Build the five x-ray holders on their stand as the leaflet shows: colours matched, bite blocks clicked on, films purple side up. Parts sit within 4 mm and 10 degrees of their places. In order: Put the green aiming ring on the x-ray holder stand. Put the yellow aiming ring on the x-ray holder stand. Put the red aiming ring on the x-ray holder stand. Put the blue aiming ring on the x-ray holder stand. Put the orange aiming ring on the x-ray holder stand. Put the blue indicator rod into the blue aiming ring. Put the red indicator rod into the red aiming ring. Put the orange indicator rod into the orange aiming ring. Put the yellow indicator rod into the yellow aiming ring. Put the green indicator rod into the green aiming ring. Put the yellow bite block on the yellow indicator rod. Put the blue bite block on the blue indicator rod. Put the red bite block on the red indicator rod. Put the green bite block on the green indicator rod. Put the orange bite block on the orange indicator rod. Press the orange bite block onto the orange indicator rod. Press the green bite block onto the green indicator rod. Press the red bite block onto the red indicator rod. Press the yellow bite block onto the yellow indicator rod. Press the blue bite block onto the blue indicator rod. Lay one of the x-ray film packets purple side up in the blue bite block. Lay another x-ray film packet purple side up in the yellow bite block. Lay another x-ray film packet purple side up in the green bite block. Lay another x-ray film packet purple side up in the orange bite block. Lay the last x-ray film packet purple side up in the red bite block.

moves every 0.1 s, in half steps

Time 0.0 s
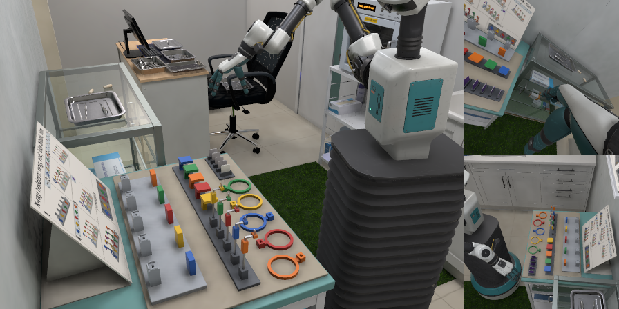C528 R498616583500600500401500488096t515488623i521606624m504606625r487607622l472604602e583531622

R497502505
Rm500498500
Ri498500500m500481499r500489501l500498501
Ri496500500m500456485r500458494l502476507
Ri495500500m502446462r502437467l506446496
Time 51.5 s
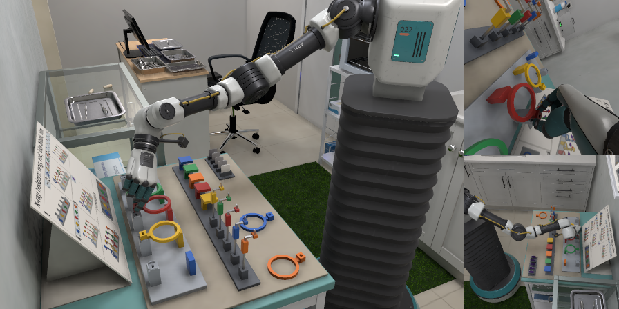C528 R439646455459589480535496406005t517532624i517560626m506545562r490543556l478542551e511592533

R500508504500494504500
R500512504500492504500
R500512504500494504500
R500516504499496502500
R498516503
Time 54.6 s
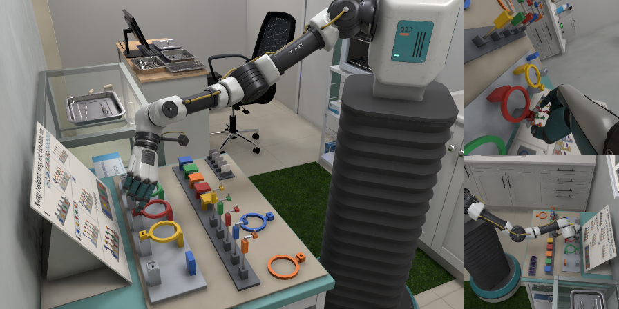C528 R439644455457588479537496407025t515519625i515575626m506543574r490540566l478539559e511592535

R515490517495534492500t500476500i500523500
R514496519495538492500t500486499i500512499
R515500517494540491500
R514500516494542491500
R514500516494542491500
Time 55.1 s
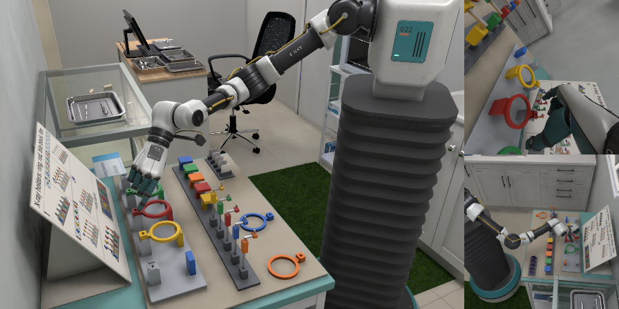C528 R443642459458590489506491401060t515496624i515598625m506543574r490540566l478539559e513597549

R513502517494542491500
R514502519494540491500
R514502519494542491500
R514502519494542491500
R513502520495542492500
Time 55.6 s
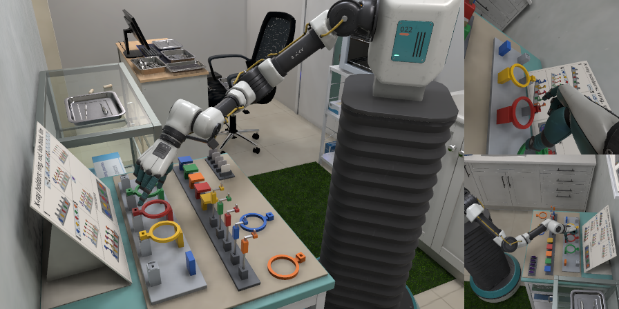C528 R447642463463593500468487406060t515495624i515598625m506543574r490540566l478539559e516601554

R512500519495542492500
R512500519495542492500
R512500519494542491500
R513500520494540491500
R513502520494540491500
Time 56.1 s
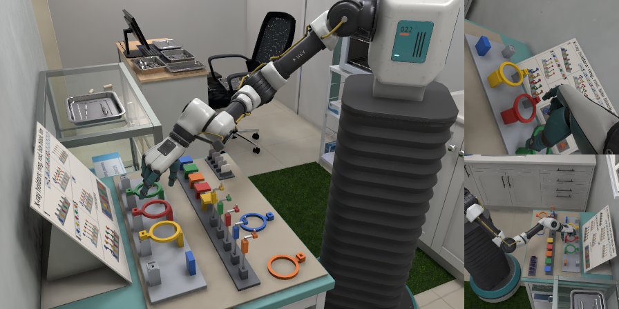C528 R451642467471595507437486423060t515495624i515598625m506543574r490540566l478539559e519604555

R513502520496542491500
R512500519496542491500
R512498519495540492500
R512500519495540492500
R510500521495542492500
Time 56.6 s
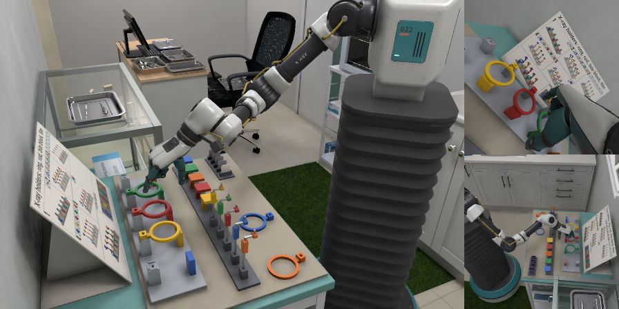C528 R455641471481598511414489450060t515495624i515598625m506543574r490540566l478539559e522607552

R512502522495542492500
R512500522495542492500
R513500520495540490500
R510500521495540490500
R510502521495540492500
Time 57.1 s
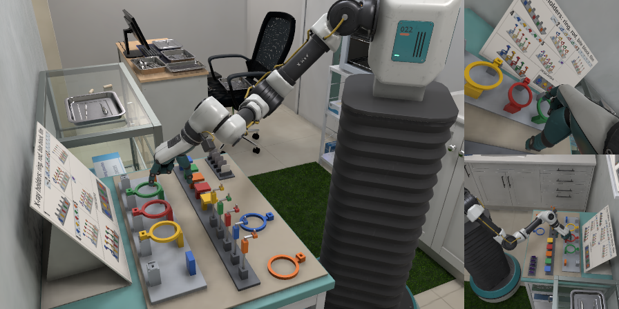C528 R458641475493599511402495483060t515495624i515598625m506543574r490540566l478539559e524609547

R510502521495540492500
R512500519495540492500
R509500520495536492500
R508502517497528493500
R505502515499520494500
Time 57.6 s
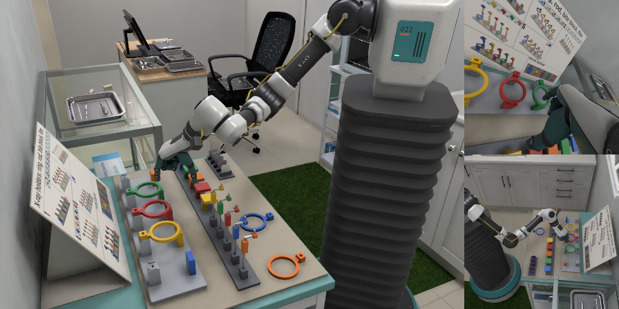C528 R462640478502600509401501512060t515495624i515598625m506543574r490540566l478539559e525610542

hold
hold
hold
B499503500
B498513500
B496527499
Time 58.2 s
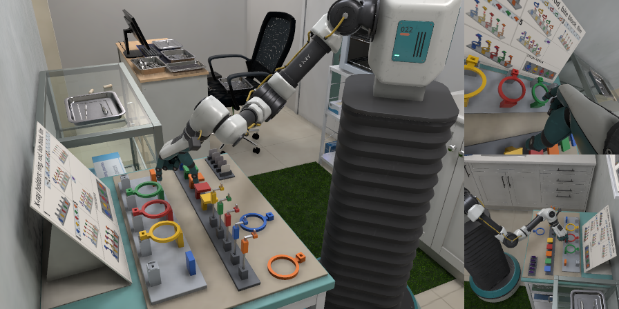C528 R463641478503600509401502515060t515495624i515598625m506543574r490540566l478539559e527610541

B495540499
B494549499
B494553500
B494552501
R510492511 B495546501
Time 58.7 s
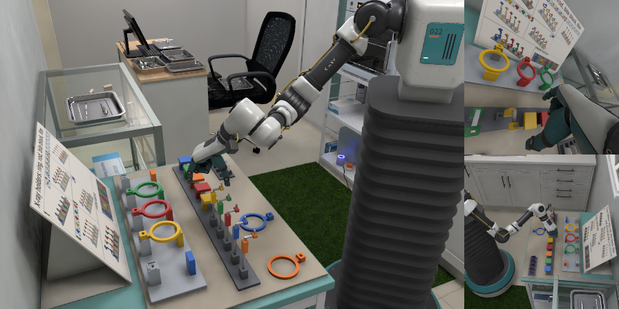C528 R487641474503600509401502515060t515495624i515598625m506543574r490540566l478539559e552611540

R501498510499502502500 B497536501
R492504509 B499521501
hold
hold
hold
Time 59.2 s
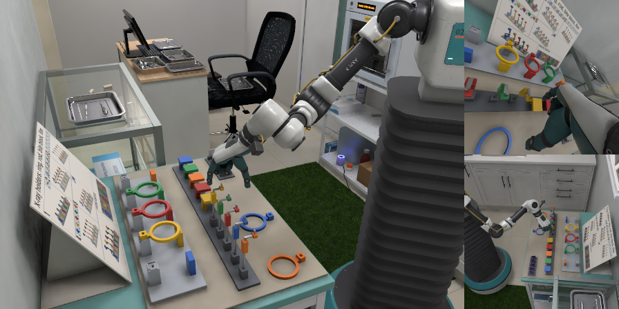C528 R497641472502600509401501516060t515495624i515598625m506543574r490540566l478539559e561610537

R504496509
hold
hold
hold
hold
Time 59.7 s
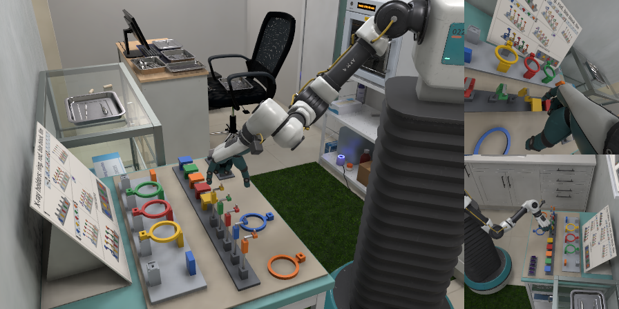C528 R497640472502600509401501516060t515495624i515598625m506543574r490540566l478539559e561611537

hold
hold
hold
R523504505
R541514502
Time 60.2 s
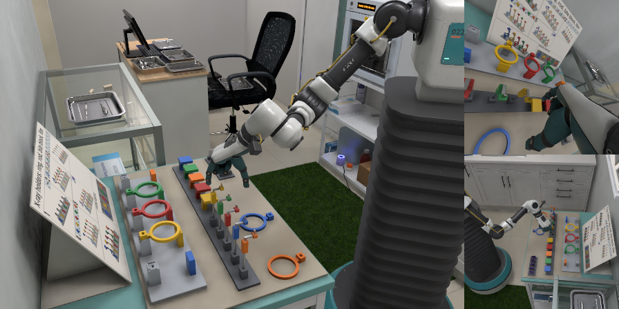C528 R497641472502600509401501516060t515495624i515598625m506543574r490540566l478539559e562611538

R569530499
R584540494500500500500
R592550485
R583554477
R552546474
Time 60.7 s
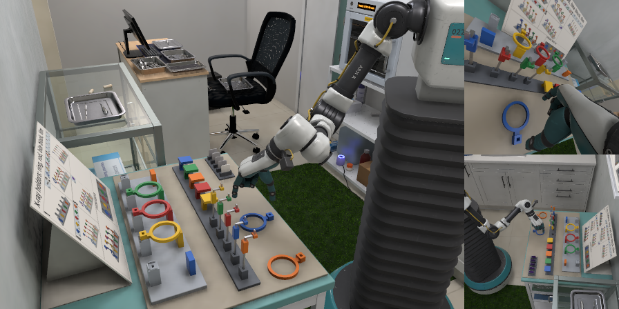C528 R516651469502600509401501515060t515495624i515598625m506543574r490540566l478539559e577621535

R522534473
R502518485
hold
hold
hold
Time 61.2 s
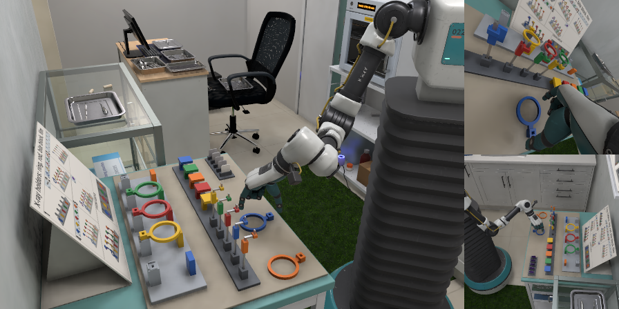C528 R519656465503600509401501515060t515495624i515598625m506543574r490540566l478539559e582623531

hold
hold
hold
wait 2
R503496502
hold
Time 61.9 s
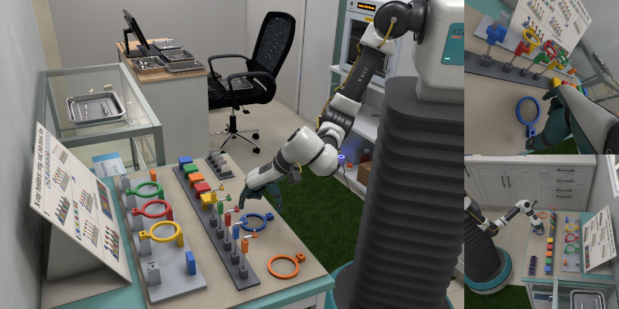C528 R519655465503600509401501515060t515495624i515598625m506543574r490540566l478539559e582623531

R503496502
hold
R502498504
hold
R498502503
R487512499
R477524495502500501500
R476532497
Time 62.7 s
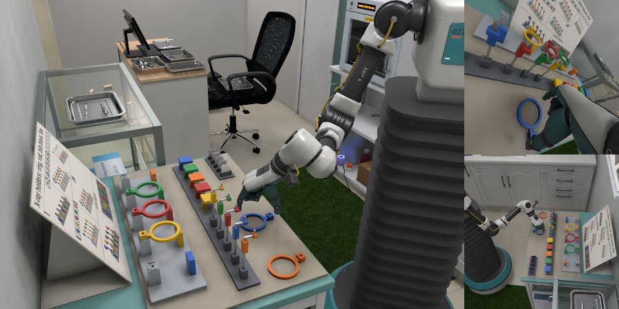C528 R516657464503600509401501515060t515495624i515598625m506543574r490540566l478539559e581622529

R484534499
R494532501
R501526503
R502514504
hold
